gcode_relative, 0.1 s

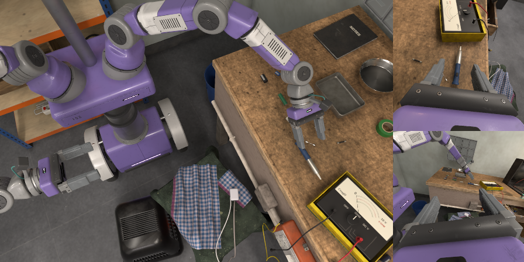R 428 -53 242, -3 99 -13, 94 7 34, 94. L 578 577 92, 75 0 -67, 1 -100 0, 64. Camera 753 146 943, -38 12 -92, 39 92 -4

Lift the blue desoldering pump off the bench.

T1 G91 G1 X0.0 Y0.1 Z0.0
T2 G91 G1 X-0.1 Y0.1 Z0.0 A0.0 B0.0 C0.0 S36.0
